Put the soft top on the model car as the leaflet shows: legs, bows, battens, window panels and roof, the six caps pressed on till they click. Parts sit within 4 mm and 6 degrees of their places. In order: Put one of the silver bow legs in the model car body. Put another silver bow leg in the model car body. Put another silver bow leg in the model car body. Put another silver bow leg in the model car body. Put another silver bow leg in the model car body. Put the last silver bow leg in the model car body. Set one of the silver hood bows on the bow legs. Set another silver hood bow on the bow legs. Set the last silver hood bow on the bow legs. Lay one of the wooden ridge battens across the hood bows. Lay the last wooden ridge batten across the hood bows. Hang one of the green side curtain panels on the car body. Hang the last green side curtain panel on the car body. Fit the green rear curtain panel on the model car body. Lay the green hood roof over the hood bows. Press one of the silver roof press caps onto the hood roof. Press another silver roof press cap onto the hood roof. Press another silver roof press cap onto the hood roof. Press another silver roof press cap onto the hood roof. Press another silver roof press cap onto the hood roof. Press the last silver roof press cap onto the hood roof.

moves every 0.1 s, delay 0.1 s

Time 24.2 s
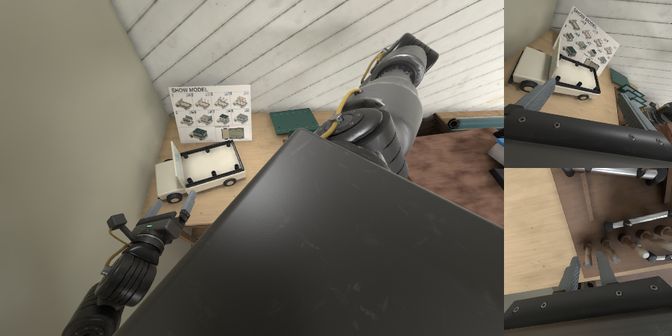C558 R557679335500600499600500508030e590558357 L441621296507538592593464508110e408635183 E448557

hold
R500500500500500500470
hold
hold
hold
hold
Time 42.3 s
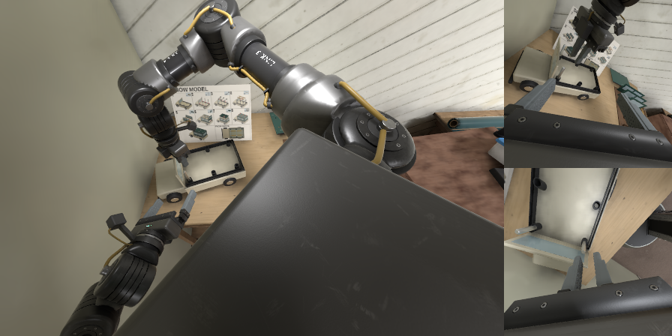C558 R433639338500600501578500438021e481544361 L442621296507537592593464508110e407635184 E448557

R546532500500494500500e528520517 Le501501500
R546535500500493500500e527523515
R546536499500493500500e529524514
R547536499500493500500e531525513
R547535500499493500500e532524511
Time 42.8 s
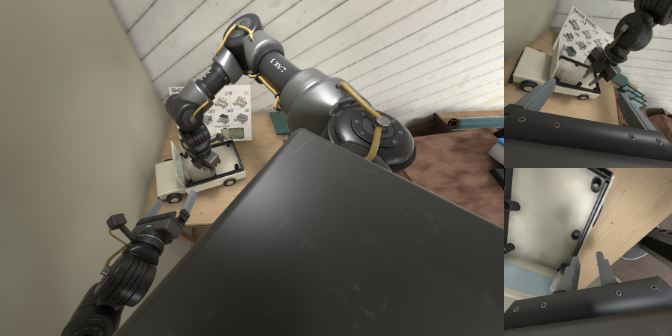C558 R456655337500600501585500447030e495553369 L441621296507538592593464508110e407635183 E448557

R549530500499493499500
R553522500500493500500
R556512499500492500500
R559505498500491500500
R559500499500491500500e560509506
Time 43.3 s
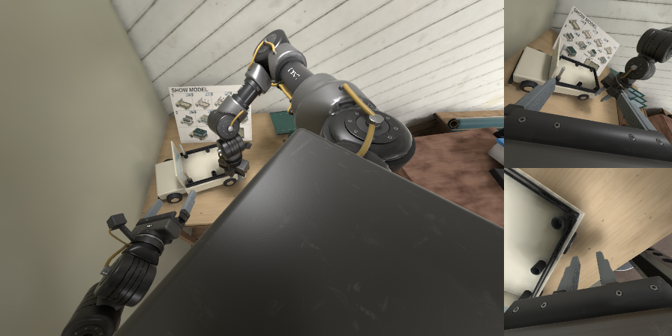C558 R482667337500600500591500459030e514563374 L442621296507538592593464508110e407635183 E448557

R559499499500491500500
R559500500500491500500
R558500499500492500500e570504494
R558500499500492500500
R559500499500491500500
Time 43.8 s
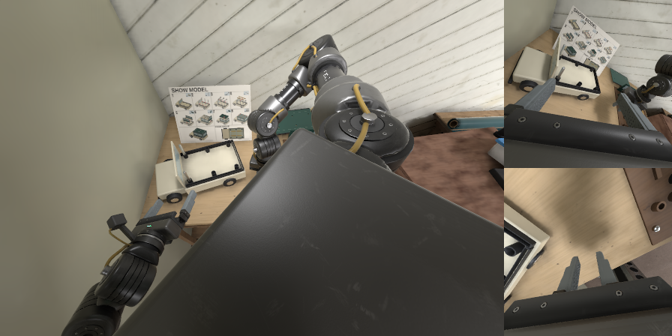C558 R512667337500600501596500474030e546566375 L441621296507538592593464508110e408635183 E448557

R559499499500491500500
R559499499500491500500
R559499499500492500500
R559500499500492500500
R559500499500491500500
